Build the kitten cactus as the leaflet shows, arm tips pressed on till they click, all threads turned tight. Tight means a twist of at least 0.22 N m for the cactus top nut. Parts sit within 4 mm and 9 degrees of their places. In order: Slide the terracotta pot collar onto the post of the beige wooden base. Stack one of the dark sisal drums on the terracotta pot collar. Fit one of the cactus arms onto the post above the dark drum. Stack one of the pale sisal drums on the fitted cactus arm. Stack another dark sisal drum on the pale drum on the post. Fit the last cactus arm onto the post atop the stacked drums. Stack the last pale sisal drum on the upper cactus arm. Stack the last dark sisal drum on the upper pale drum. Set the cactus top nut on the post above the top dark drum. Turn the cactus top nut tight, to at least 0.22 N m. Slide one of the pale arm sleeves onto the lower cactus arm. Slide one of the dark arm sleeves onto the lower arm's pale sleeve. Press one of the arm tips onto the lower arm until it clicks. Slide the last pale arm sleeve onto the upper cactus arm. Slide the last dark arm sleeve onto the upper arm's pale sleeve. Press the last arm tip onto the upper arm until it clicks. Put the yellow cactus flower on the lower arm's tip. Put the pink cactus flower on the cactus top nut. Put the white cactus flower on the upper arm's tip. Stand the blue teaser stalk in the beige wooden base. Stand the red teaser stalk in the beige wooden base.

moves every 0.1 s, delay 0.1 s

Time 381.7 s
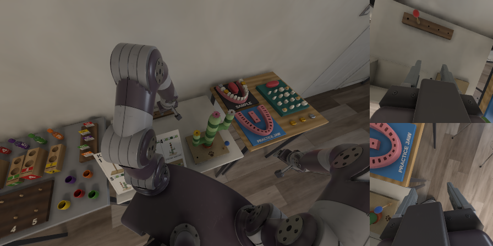C556 R622671305530591530571500429078e578560262 L471657373482593533588500548052e474546315 E525557

L455510532501488501500
L456514532501489501500
L458517531501490501500
L460523531501492500500
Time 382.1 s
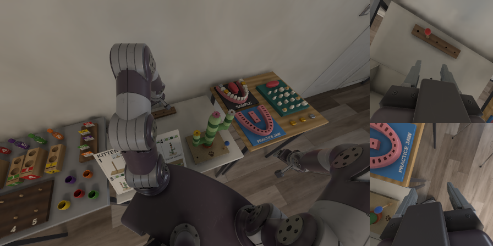C556 R622671305530591530571500429078e578560262 L452662387477593528577500563052e467552328 E525557

L463528529501493500500
L465532528501494501500
L468534526501495501500
L472536523501496500500
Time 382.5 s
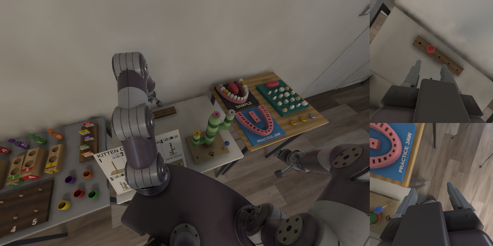C556 R622671305530591530571500429078e578560262 L436674400474593525570500571052e459566341 E525557

L478533519501498500500
L486526511501499501500
L493517505
L498508501
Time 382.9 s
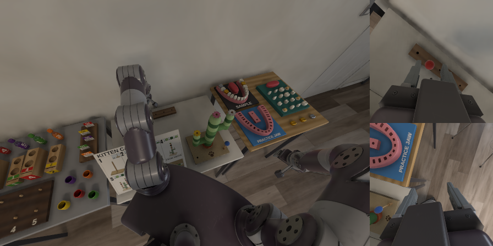C557 R622671305530591530571499429078e578560262 L427688408473593524567500574052e453581349 E525557

hold
L500499499
hold
hold
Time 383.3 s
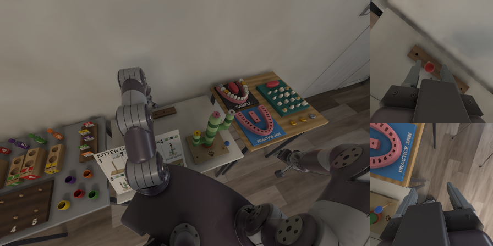C556 R622671305530591530571499429078e578560262 L426691408472593525567500574052e453584350 E525557

hold
L501499499
hold
L501498499
hold
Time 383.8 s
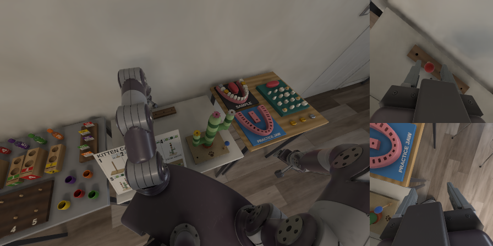C556 R622671305530591530571499429078e578560262 L426691409472593525567500574052e453584350 E525557

hold
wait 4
L500500498
L500502497
L501504497
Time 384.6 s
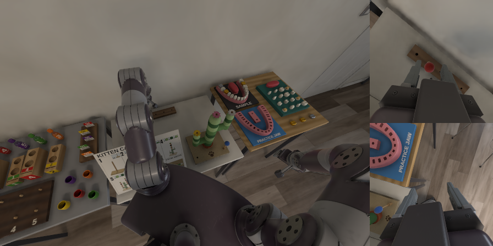C556 R622671305530591530571499429078e578560262 L426691408472593525567500574052e453584350 E525557

L501505497
L501505498
L500504498
L500504499
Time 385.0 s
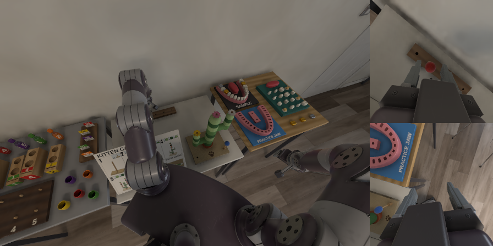C556 R622671305530591530571499429078e578560262 L427694407472593525567500574052e453585350 E525557

L500504499
L501504499
L500505499
L500505499
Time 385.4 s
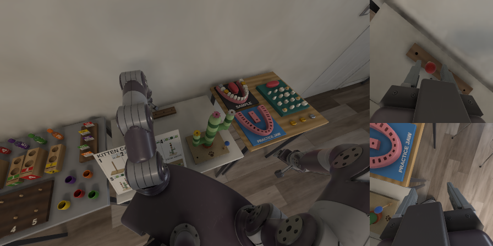C556 R622671305530591530571499429078e578560262 L427696408472593525567500574052e453587351 E525557

L500504499
L500504499
L500504499
L500504499
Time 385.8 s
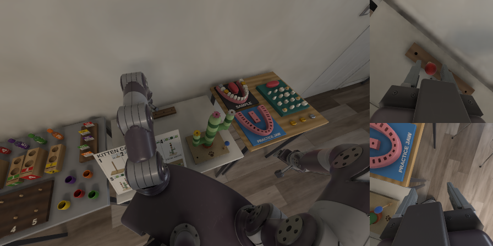C556 R622671305530591530571499429078e578560262 L426699407472593525567500574052e452589351 E525557

L501505499
hold
L500500499
hold
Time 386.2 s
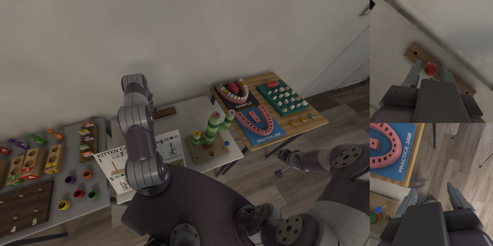C556 R622671305530591530571499429078e578560262 L427701407472593525567500574052e452591352 E525557

hold
L500498499500500500496
hold
hold
L500499499500500500496
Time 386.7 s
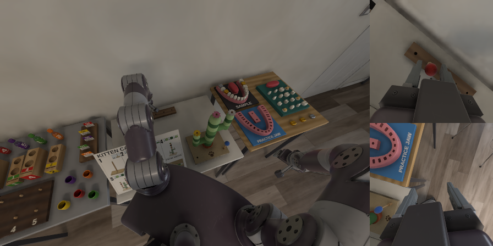C556 R622671305530591530571499429078e578560262 L427700407472593525567500574048e452591352 E525557

hold
L500499499501500500496
hold
L501498499500500500496
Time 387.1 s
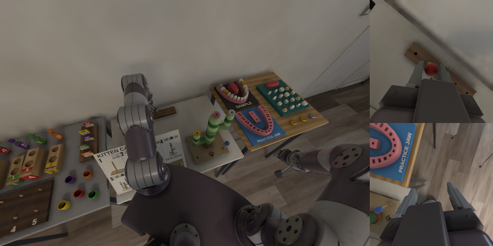C556 R622671305530591530571499429078e578560262 L426700407472593525567500574040e452591351 E525557

hold
L500499499500500500496
hold
L500499499500500500496
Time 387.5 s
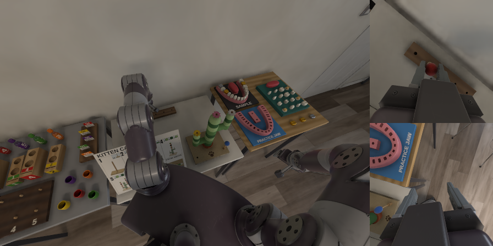C556 R622671305530591530571499429078e578560262 L427700407472593525567500574032e452591352 E525557

hold
L500499499500500500496
hold
hold
L501487499
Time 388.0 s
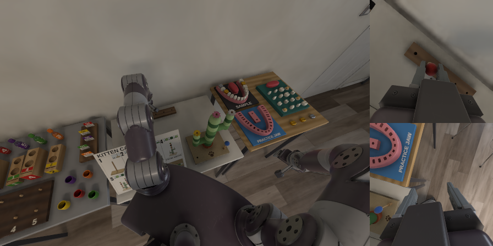C556 R622671305530591530571499429078e578560262 L426700408472593525567500574031e452591352 E525557

L503474498
L515466496500501500500
L529464495500503500500
L541469494500504500500
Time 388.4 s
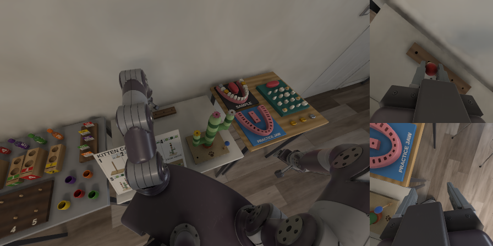C556 R622671305530591529571499429078e578560262 L429692407472593525567500574031e454583349 E525557

L548476492499505500500
L550479492499506500500
L551479492500507499500
L551479489500507499500
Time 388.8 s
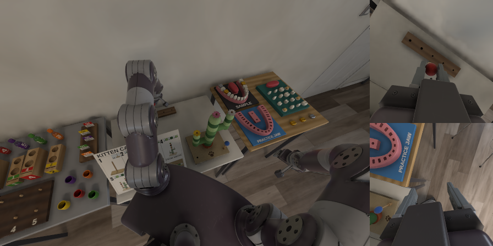C556 R622671305530591529571499429078e578560262 L448680405474593527573500569031e465572345 E525557

L550479485499507499500
L547478481499507500500
L545478476500507500500
L541479469500507499500
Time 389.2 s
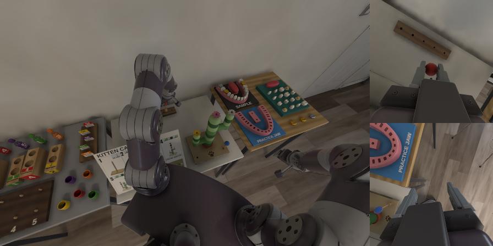C556 R622671305530591529571499429078e578560262 L469671399477593530579500561031e476564337 E525557

L537480464499506499500
L532481460499506499500
L528482456499506500500
L523484453499506500500
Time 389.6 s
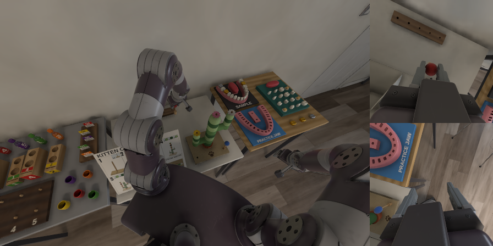C556 R622671305530591529571499429078e578560262 L484662385480592533585500553031e483554325 E525557

L519485450499506500500e502480464
L516486449499506499500e499481464
L514486448499506499500e496483462
L514487449e495485464
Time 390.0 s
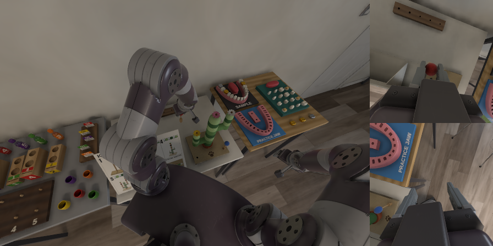C556 R622672305530591530571499429078e578560262 L493655365483592535589500545031e484546308 E525557

L514487449498502500500
L514491447
L514496446
L513506449
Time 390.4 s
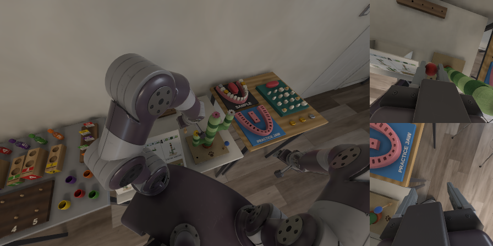C556 R622672306530591530571499429078e578561263 L499650343484592535591500541031e481540293 E525557

L513518453
L510533463
L507544476
L505551488
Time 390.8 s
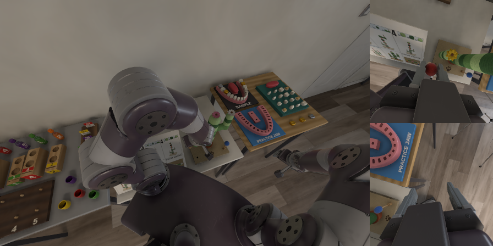C556 R622672306530591530571499429078e578560263 L505657324483592535591500542031e484543288 E525557

L504553496
L507553501
L512550504500500498500e535540516
L519541508e533535515
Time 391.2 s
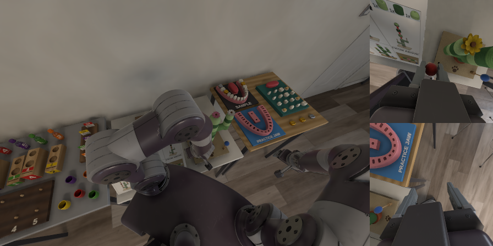C556 R622672306530591530571500429078e578560263 L507680321483592534591501542031e497560292 E525557

L524530510
L521516509
L516507507
L508502503
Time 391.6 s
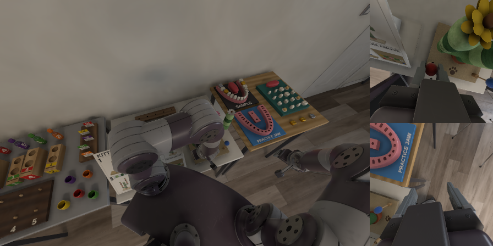C556 R622671305530591530571500429078e577560262 L515692325484593534591501542031e508571298 E525557

hold
L500499500
hold
hold
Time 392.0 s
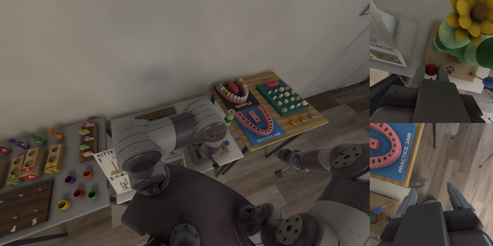C556 R622671306530591530571500429078e578560263 L518693326484593534591500542031e510572298 E525557

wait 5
L498500500
hold
hold
hold
L499500500
L498502500501500500500
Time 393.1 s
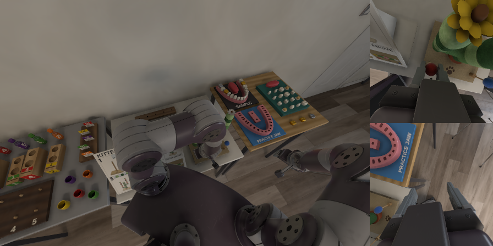C556 R622671306530591530571500429078e578560263 L518693326484593534591500542031e510572299 E525557

L497504500
L498505500
L499505500
L499505500
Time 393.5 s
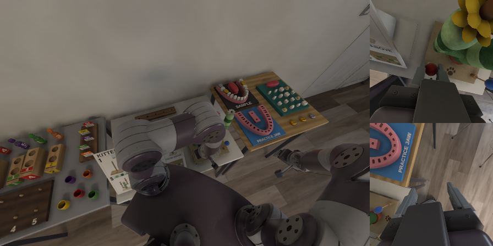C556 R622671306530591530571500429078e578560263 L517695327484592535591500542031e510574299 E525557

L499505499
L499505499
L499505499
L499505500
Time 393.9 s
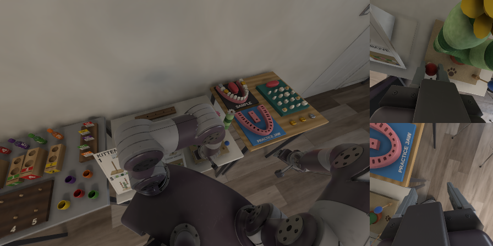C556 R622671306530591530571500429078e578560263 L517697327484592535591500542031e510577299 E525557

L499504500
hold
Le488506493
Le488506493
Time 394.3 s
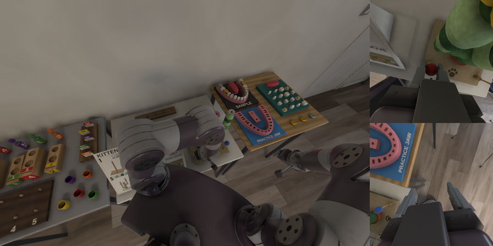C556 R622671306530591530571500429078e578560263 L517699327484592535591499542031e511578299 E525557

hold
L499501499500500500521
hold
hold
hold
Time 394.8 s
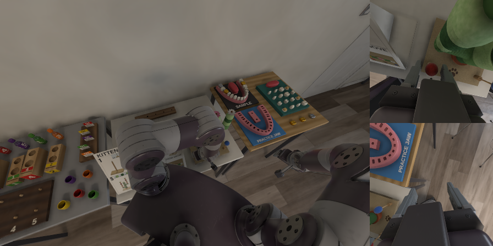C556 R622671306530591530571500429078e578560263 L517699326484592535591500542052e511579299 E525557

L499499500
hold
hold
hold
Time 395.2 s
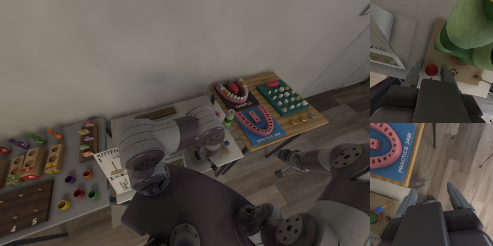C556 R622671306530591530571500429078e578560263 L517699326484592535591500542052e511578299 E525557

hold
hold
hold
L501488496
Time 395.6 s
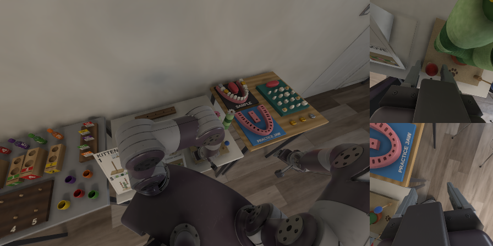C556 R622671306530591530571500429078e578560263 L517699326484592535591500542052e511578299 E525557

L503476492e492480490
L504463490
L502454491
L499449495
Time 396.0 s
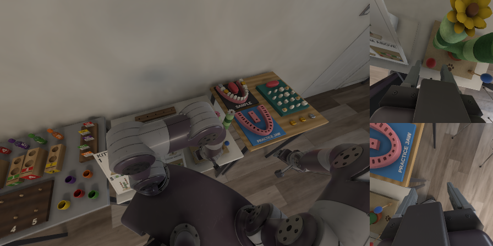C556 R622671306530591530571500429078e578560263 L519688323485592535591499542052e508571295 E525557

L497448500
L493448506
L489449512
L484454518
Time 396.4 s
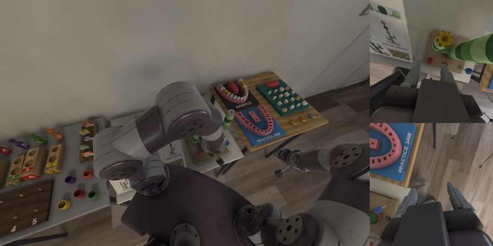C556 R622671306530591530571500429078e578560263 L517665325485592535591499542052e497553291 E525557

L479459524
L473468531
L469476536
L465484538501499501500
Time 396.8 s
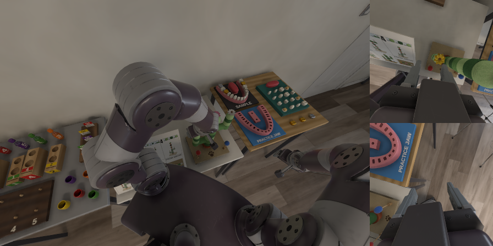C556 R622671306530591530571500429078e578560263 L508650336485593534591499542052e484542290 E525557

L462488536502498501500
L457489532
L454488526502500502500
L450488518
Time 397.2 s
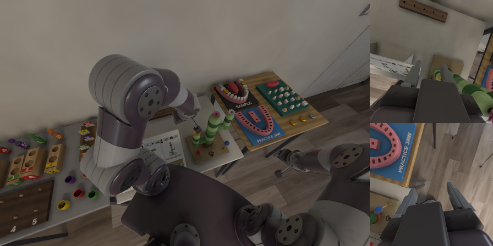C556 R622671305530591530571500429078e578560262 L492645350485593535590498543052e477539292 E525557

L448489512
L447491506501499502500
L446493502502498502500
L447500504
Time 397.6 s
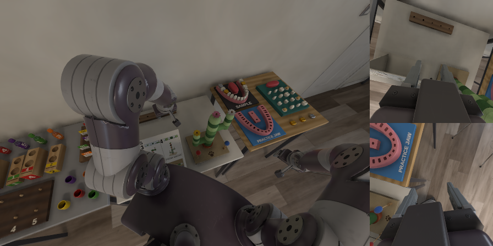C556 R622671306530591530571500429078e578560263 L470641355484592536590499543052e471537289 E525557

L450509509501500503500
L457520516501503503500
L465529521501506502500e485515540
L473536524501510502500
